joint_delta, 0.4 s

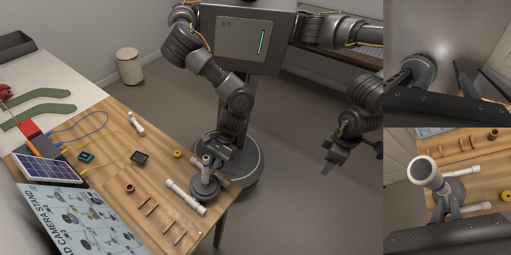R joints 103 -15 -124 84 -69 -8 32, 575 2 886, 44 -19 -88, -40 -92 -1, 14. L joints 117 49 -127 112 -69 11 41, 479 374 944, 0 0 -100, 95 -31 0, 60. Torso joints 712. Base. Camera 1013 90 1587, -64 -23 -73, -31 95 -2

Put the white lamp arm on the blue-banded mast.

R499503501501503500499516 B500500500
